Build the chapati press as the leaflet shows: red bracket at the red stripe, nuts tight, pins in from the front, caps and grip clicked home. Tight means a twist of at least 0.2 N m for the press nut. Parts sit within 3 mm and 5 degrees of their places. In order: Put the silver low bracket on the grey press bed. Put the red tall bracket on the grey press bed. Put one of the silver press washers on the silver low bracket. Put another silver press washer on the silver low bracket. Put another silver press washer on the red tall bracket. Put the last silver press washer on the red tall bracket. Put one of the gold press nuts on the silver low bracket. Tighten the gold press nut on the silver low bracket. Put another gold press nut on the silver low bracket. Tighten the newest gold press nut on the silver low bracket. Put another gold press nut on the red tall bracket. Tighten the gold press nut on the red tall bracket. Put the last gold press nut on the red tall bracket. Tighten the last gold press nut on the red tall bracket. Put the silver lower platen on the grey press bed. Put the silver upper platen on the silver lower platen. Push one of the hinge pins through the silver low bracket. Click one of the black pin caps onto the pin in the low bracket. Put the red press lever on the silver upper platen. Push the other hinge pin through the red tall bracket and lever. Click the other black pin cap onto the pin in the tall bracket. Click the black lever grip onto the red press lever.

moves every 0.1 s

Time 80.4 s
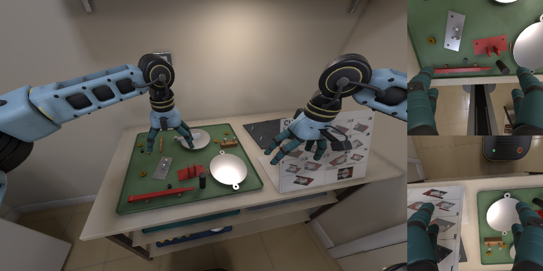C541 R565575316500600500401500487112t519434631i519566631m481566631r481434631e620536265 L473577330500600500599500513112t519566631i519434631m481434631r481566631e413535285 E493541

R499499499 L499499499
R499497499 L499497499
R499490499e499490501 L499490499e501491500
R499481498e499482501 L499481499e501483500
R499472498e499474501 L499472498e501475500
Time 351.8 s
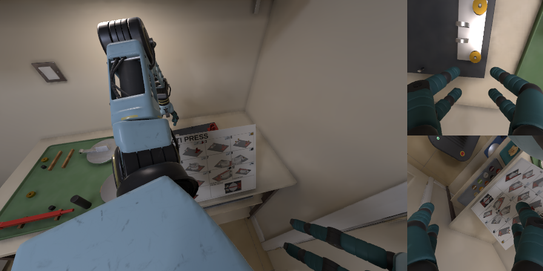C546 R550569250481592534418466546112t519434631i519566631m481566631r481434631e586512160 L450625396500600500407500463042t518529631i519471631m481471631r481529631e458519340 E560546

hold
B499500500
B495501500
B489503500
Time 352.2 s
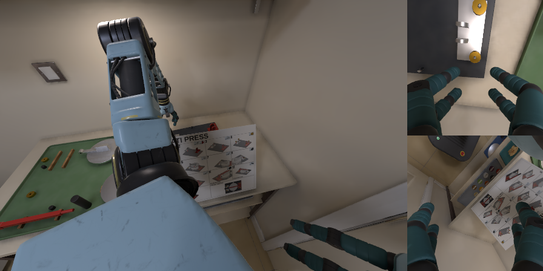C546 R550569250481592534418466546112t519434631i519566631m481566631r481434631e585512159 L450625396500600500407500463042t518529631i519471631m481471631r481529631e457519339 E560546

B483505500
B477507500
B471508500
B465510499
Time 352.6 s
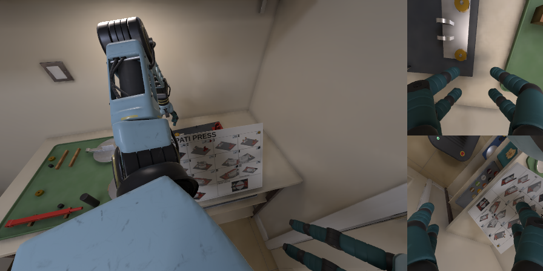C546 R549569250481592534418466546112t519434631i519566631m481566631r481434631e585512159 L450625396500600500407500463042t518529631i519471631m481471631r481529631e457519339 E560546

B460511499
B455512499
B450513500
B446515500
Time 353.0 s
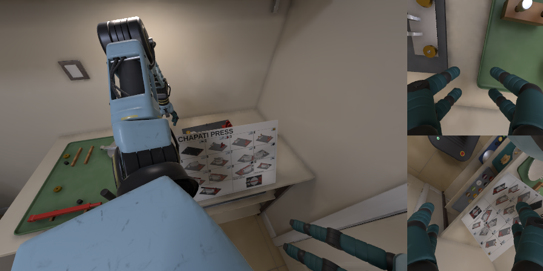C546 R549569250481592534418466546112t519434631i519566631m481566631r481434631e585512159 L450625396500600500407500463042t518529631i519471631m481471631r481529631e457519339 E560546

B442517500
B438517499
B435518499
B432519499
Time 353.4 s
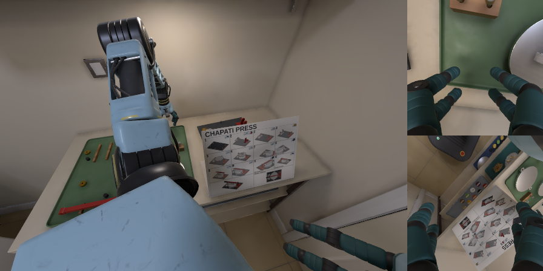C546 R549569250481592534418466546112t519434631i519566631m481566631r481434631e586512159 L450625396500600500407500463042t518529631i519471631m481471631r481529631e457519339 E560546

B430520500
B428520500
B426520499
B425520499
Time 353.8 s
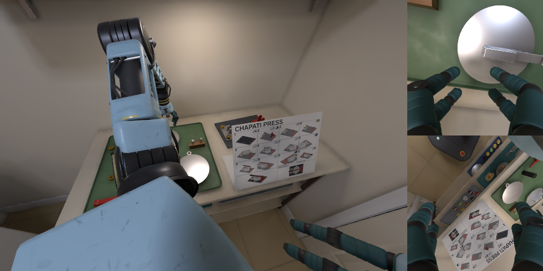C546 R549569250481592534418466546112t519434631i519566631m481566631r481434631e586512159 L450625396500600500407500463042t518529631i519471631m481471631r481529631e458519339 E560546

B425521499
B425521500
B425521499
B426520499
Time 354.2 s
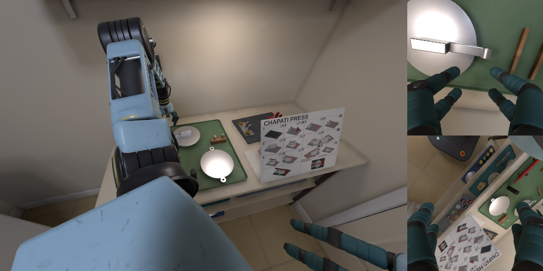C546 R550569250481592534418466546112t519434631i519566631m481566631r481434631e586512159 L450625396500600500407500463042t518529631i519471631m481471631r481529631e458519340 E560546

B428520499
B430519500
B432519500
B435518499
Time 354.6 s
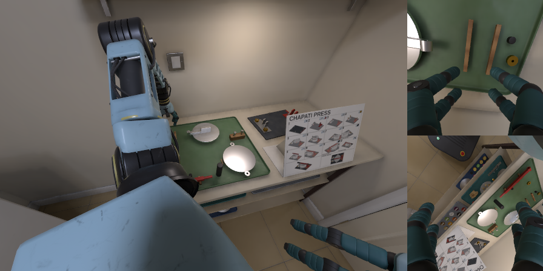C546 R550569250481592534418466546112t519434631i519566631m481566631r481434631e586512159 L450625396500600500407500463042t518529631i519471631m481471631r481529631e458519340 E560546

B439517499
B443516499
B447515500
B451514500
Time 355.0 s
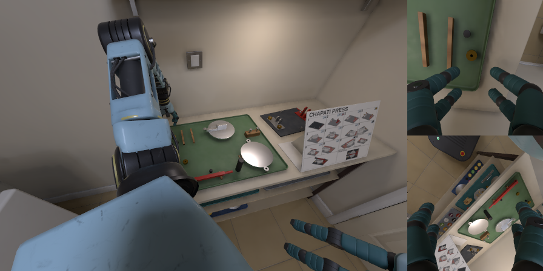C546 R550569250481592534418466546112t519434631i519566631m481566631r481434631e586512159 L451625396500600500407500463042t518529631i519471631m481471631r481529631e458519340 E560546

B456512500
B461510499
B466509499
B472508500
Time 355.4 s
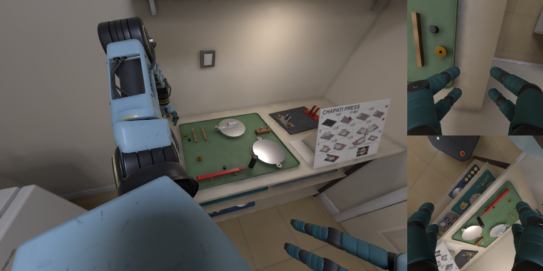C546 R550569250481592534418466546112t519434631i519566631m481566631r481434631e587512159 L451625396500600500407500463042t518529631i519471631m481471631r481529631e459519340 E560546

B478506500
B484504500
B490503500
hold
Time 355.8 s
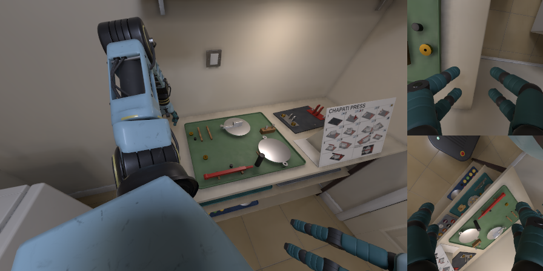C546 R550569250481592534418466546112t519434631i519566631m481566631r481434631e587512159 L451625396500600500407500463042t518529631i519471631m481471631r481529631e459519340 E560546

hold
hold
L508500492500514500500
L514500485500529500500
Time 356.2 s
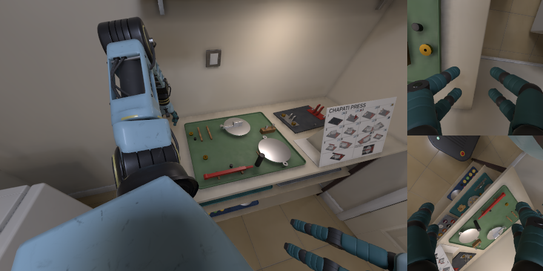C546 R550569250481592534418466546112t519434631i519566631m481566631r481434631e586512159 L451625396500600500406500466042t518529631i519471631m481471631r481529631e457518339 E560546

L520500479500540500500
L522501477500544500500
L524501478500545500500
L524501478500545500500
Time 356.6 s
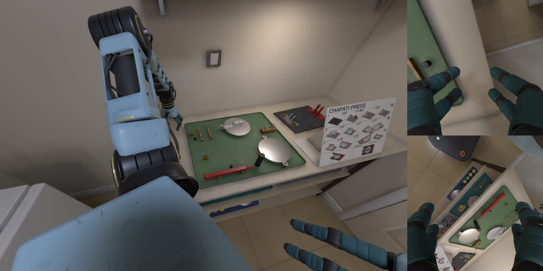C546 R550569250481592534418466546112t519434631i519566631m481566631r481434631e586512160 L458626389500600500401499513042t518529631i519471631m481471631r481529631e457515337 E560546

L523501478500544500500
L522501478500544499500
L523501477499544499500
L523501478499544500500
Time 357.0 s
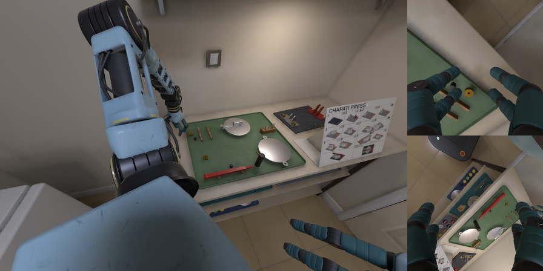C546 R550569250481592534418466546112t519434631i519566631m481566631r481434631e586512160 L466626382500600500420500561042t518529631i519471631m481471631r481529631e456512334 E560546

L523501478500544500500
L523501478500544500500
L523501478500544500500
L523501477499544500500
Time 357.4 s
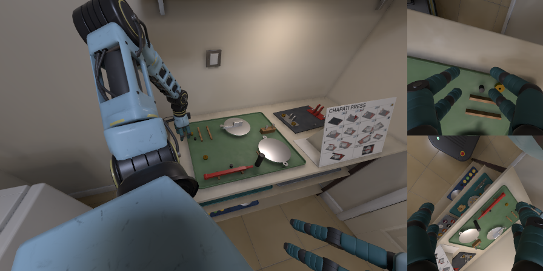C546 R550569250481592534418466546112t519434631i519566631m481566631r481434631e586512160 L474627375500600500461499592042t518529631i519471631m481471631r481529631e455510333 E560546

L523501478499544500500
L523501478500544499500
L523501478500544499500
L523501478500545499500
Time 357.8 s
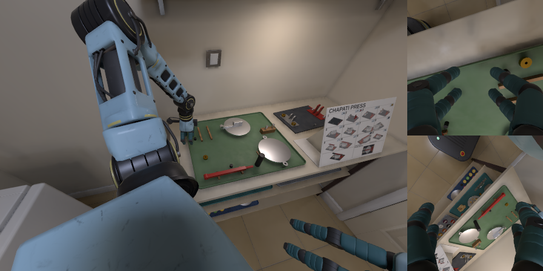C546 R550569250481592534418466546112t519434631i519566631m481566631r481434631e586512160 L481628368500600500511500599042t518529631i519471631m481471631r481529631e455510333 E560546

L523501478500545500500
L523501478500544500500
L523501477500544500500
L523501477500544500500
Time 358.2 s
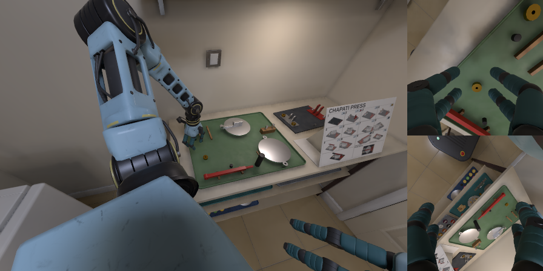C546 R550569250481592534418466546112t519434631i519566631m481566631r481434631e586512160 L489628362500600500559500581042t518529631i519471631m481471631r481529631e455511333 E560546

L523501478500544500500
L523501478499544500500
L523502478499544499500
L523502478499544499500
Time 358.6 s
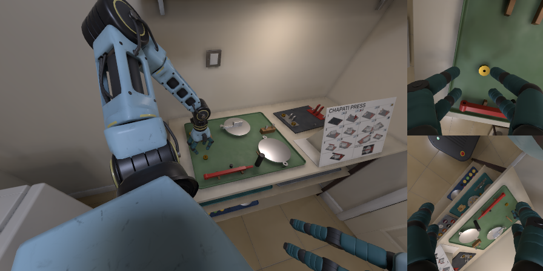C546 R550569250481592534418466546112t519434631i519566631m481566631r481434631e586512160 L497629355499600500591501541042t518529631i519471631m481471631r481529631e456512335 E560546

L522502478500544499500
L521501479500542499500
L515500484500530499500
hold
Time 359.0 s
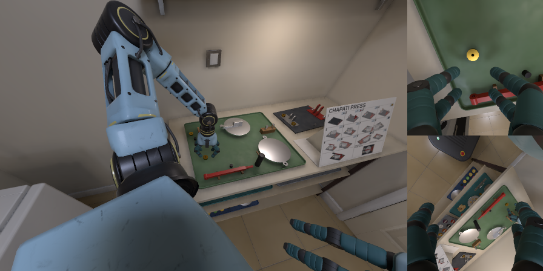C546 R550569250481592534418466546112t519434631i519566631m481566631r481434631e586512160 L504630348500600500600500494042t518529631i519471631m481471631r481529631e457515337 E560546

L502499496500505500500
L500499499
hold
hold
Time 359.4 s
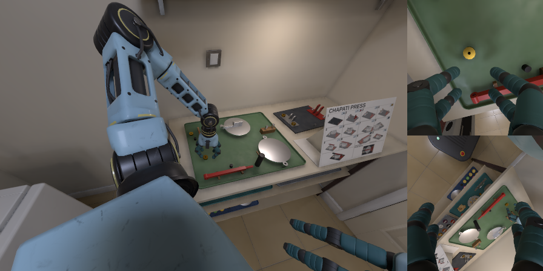C546 R550569250481592534418466546112t519434631i519566631m481566631r481434631e586512160 L505630347500600500599500490042t518529631i519471631m481471631r481529631e457516338 E560546

L494515504
L490530509
L489543509
L492544506
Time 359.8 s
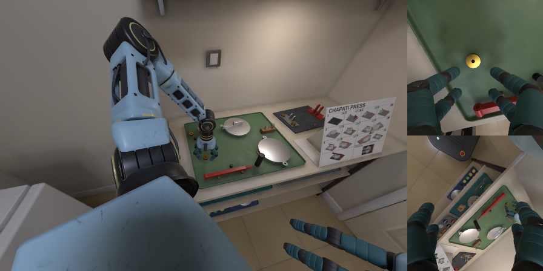C546 R550569250481592534418466546112t519434631i519566631m481566631r481434631e586512160 L503639350500600499599500490042t518529631i519471631m481471631r481529631e458521341 E560546

L496537502
L499527500
L500515499
hold
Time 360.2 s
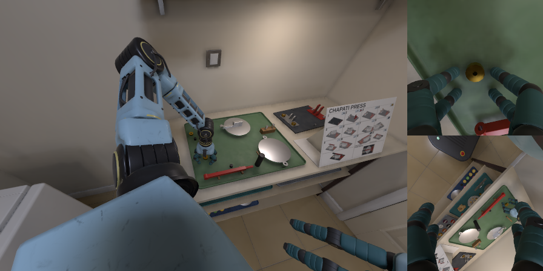C546 R549569250481592534418466546112t519434631i519566631m481566631r481434631e586512159 L502648350500600499599500490042t518529631i519471631m481471631r481529631e458531345 E560546

L499501498501500499500
hold
hold
Lm500499500
Lt500495500i500505500m500505500r500495500
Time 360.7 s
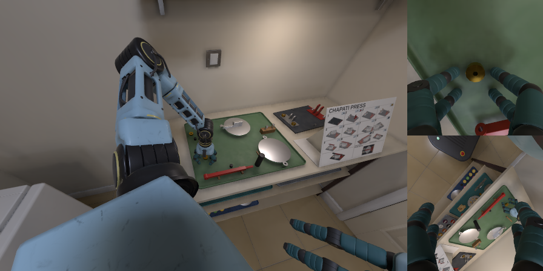C546 R550569250481592534418466546112t519434631i519566631m481566631r481434631e586512160 L502648350500600500599500490042t518529631i519471631m481472631r481529631e458531345 E560546

hold
Lt500495500
Lt500495500i500505500m500505500r500495500
Lt500495500i500504500m500505500r500495500
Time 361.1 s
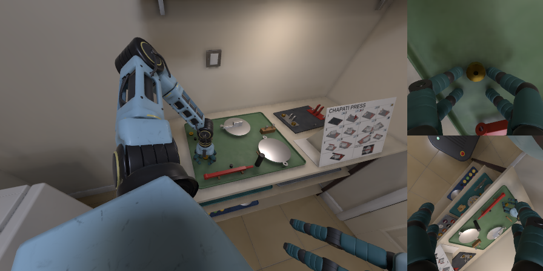C546 R550569250481592534418466546112t519434631i519566631m481566631r481434631e586512160 L502648350500600500599500490031t518523631i519476631m481474631r481524631e458531345 E560546

Lt500495500i500504500m500506500r500495500
Lt500495500i500504500r500495500
Lt500495500i500504500r500495500
Lt500501500i500499500m500507499r500495500
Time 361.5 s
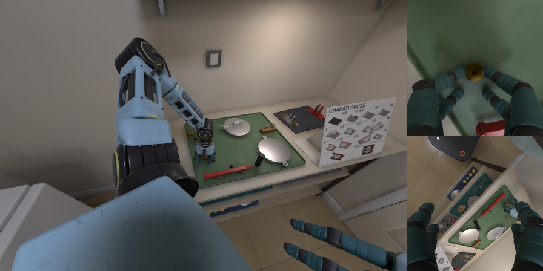C546 R550569250481592534418466546112t519434631i519566631m481566631r481434631e586512160 L502648350500600500599500490023t518518631i519479631m481475632r481518631e458531345 E560546

Lt500501500i500499500m500507499r500495500
Lr500495500
Lm500506500r500495500
Lm500506500r500495500
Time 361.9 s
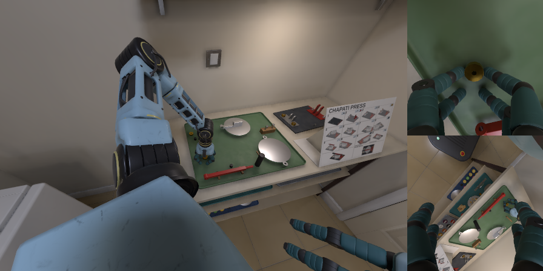C546 R550569250481592534418466546112t519434631i519566631m481566631r481434631e586512160 L502648350500600500599500490025t518519631i519478631m481479631r481512631e458531345 E560546

Lm500506500r500495500
Lm500507499r500495500
Lm500507499r500495500
Lm500508499r500496500
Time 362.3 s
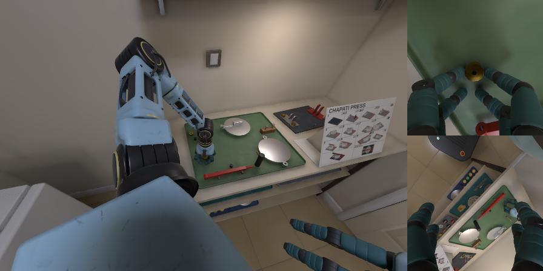C546 R550569250481592534418466546112t519434631i519566631m481566631r481434631e586512160 L502648350500600500599500490025t518519631i519478631m481480632r481507631e458531346 E560546

hold
Lm500507499
Lm500507499
Lm500507499
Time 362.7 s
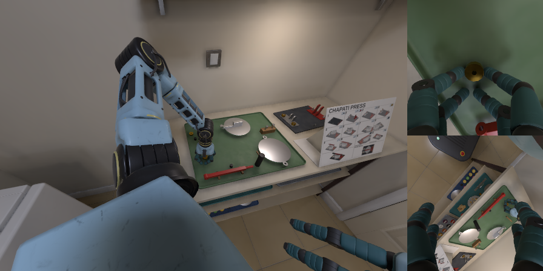C546 R550569250481592534418466546112t519434631i519566631m481566631r481434631e586512160 L502648350500600500599500490025t518519631i519478631m481484632r481505631e458531346 E560546

Lm500507499
Lm500507499
hold
Lm500507499
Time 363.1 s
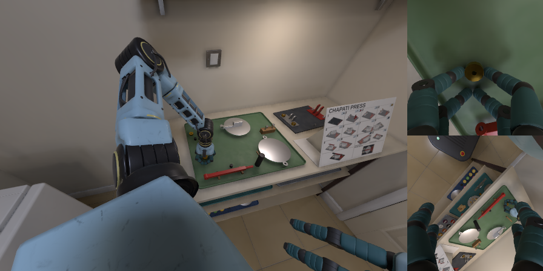C546 R550569250481592534418466546112t519434631i519566631m481566631r481434631e586512160 L502648350500600500599500490025t518519631i519478631m481489631r481504631e458531345 E560546

Lm500506500
Lm500505500
Lm500506500
Lt500494498i500509498m500509496r500492497
Lt500488496i500517494m500517491r500484492
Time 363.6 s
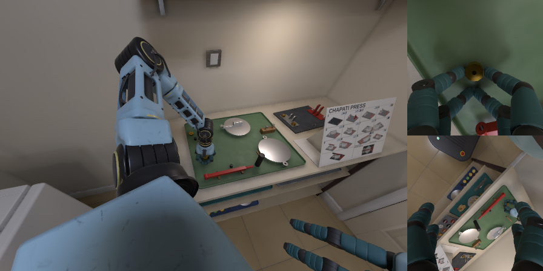C546 R550569250481592534418466546112t519434631i519566631m481566631r481434631e586512160 L502648350500600500599500490023t518518631i519479631m481491632r481504631e458530346 E560546

Lt500484494i500524491m500524486r500478487
hold
Lr500479487
Li500523491
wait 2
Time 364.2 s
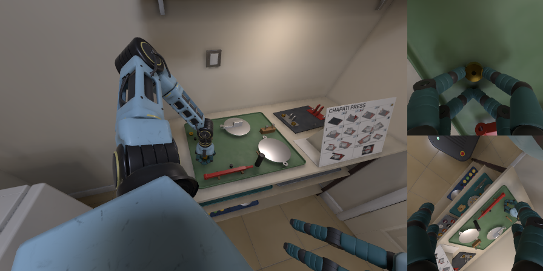C546 R550569250481592534418466546112t519434631i519566631m481566631r481434631e586512160 L502648350500600500599500490019t518516630i519481631m481492631r481503630e458531345 E560546

L500495499
L500488500
L500478499
L499468499
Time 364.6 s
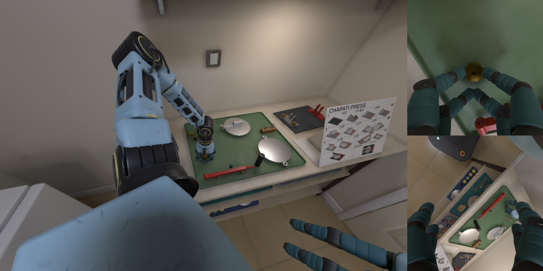C546 R550569250481592534418466546112t519434631i519566631m481566631r481434631e586512159 L502644350501600500599499490019t518516630i519481631m481492631r481503630e458528344 E560546

L499459498
L499456499
L500467499
L500482499
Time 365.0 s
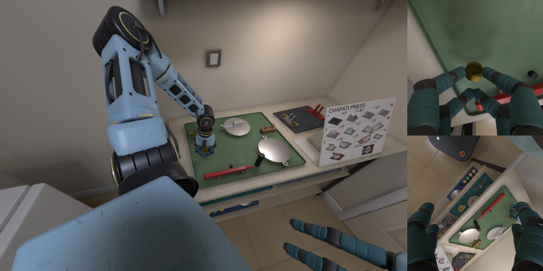C546 R550569250481592534418466546112t519434631i519566631m481566631r481434631e586512160 L502632351501600501599499490019t518516630i519481631m481492631r481503630e456517338 E560546

hold
hold
hold
hold
L499498500500499500500
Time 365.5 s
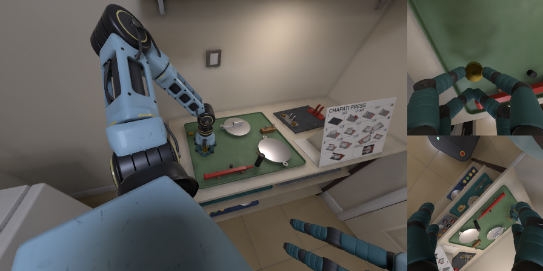C546 R550569250481592534418466546112t519434631i519566631m481566631r481434631e586512160 L502631350500600500599500490019t518516630i519481631m481492631r481503630e455516337 E560546

L499497506500494500500
L499494518500485500500e491508502
L499491533500473500500e483515503
L496487548500459500500e476524504
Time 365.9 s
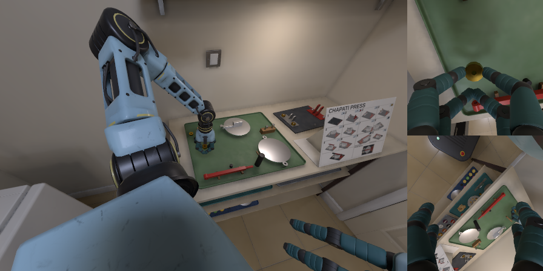C546 R550569250481592534418466546112t519434631i519566631m481566631r481434631e586512160 L502630356500600500600500504019t518516630i519481631m481492631r481503630e453518338 E560546

L491484561501445500500e473533505
L486482569501433500500e472541506
L481482570501424501500e476547507
L479485567500419501500e483550508
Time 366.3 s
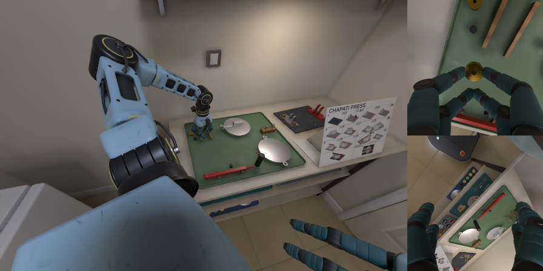C546 R550569250481592534418466546112t519434631i519566631m481566631r481434631e586512159 L498624377501600500574499568019t518516630i519481631m481492631r481503630e444530339 E560546

L478490560500417501500e490550508
L480494553501416501500e497546508
L484497544501418501500e504540509
L489498537501421501500e510532509
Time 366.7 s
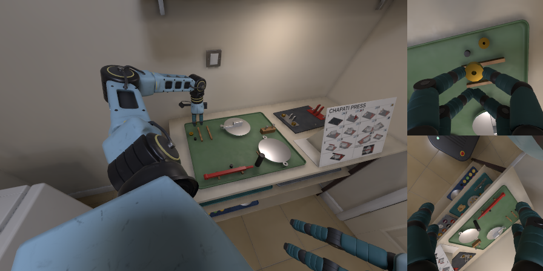C546 R550569250481592534418466546112t519434631i519566631m481566631r481434631e586512159 L492622396501600499487501599019t518516630i519481631m481492631r481503630e442546342 E560546

L495498530501425501500e514525508
L499496524501431501500
L503494519501439501500
L505492514501448501500e514512507
